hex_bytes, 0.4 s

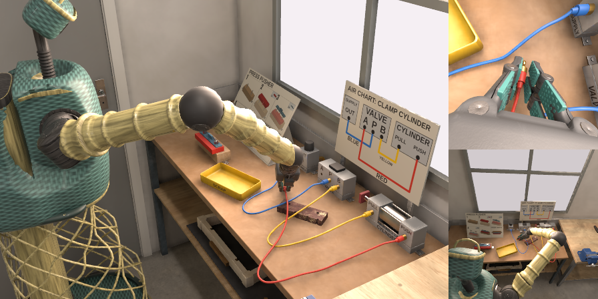R 177 1066 1602, -2 83 56, 100 0 3, 15. Camera 1109, -2 49 87, 100 5 0

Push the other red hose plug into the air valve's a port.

89A86772E6AD8D69CCFFF
